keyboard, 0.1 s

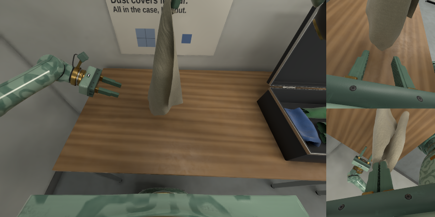R 24 80 348, -34 94 0, 70 25 -67, 2. L -190 368 359, 87 50 2, 2 -1 -100, 45. Base. Head 0 54. Camera 545, 0 81 58, 100 0 0

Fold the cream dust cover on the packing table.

R> d1 e2 x2 L> d1
